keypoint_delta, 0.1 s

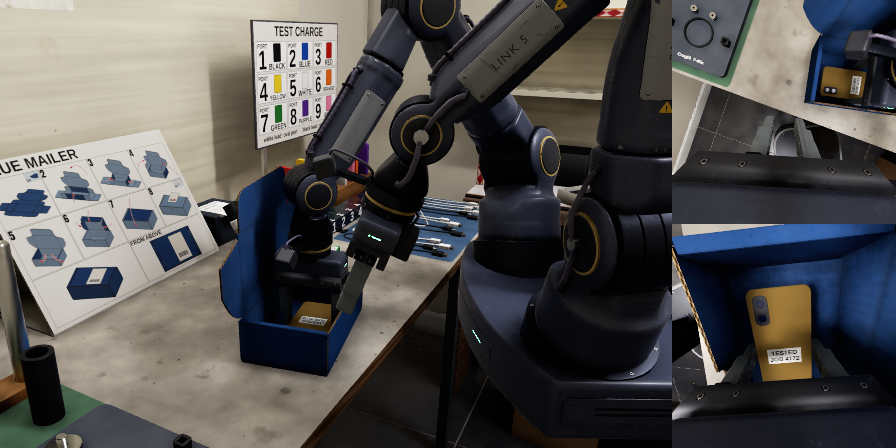R -36 445 801, 1 100 1, -96 0 27, 72. L 20 308 619, -33 94 7, 22 0 98, 28. Base. Camera 469, 0 33 95, 100 -1 0

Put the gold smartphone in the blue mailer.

R501509501514500494484499502 L500500500 B500500500
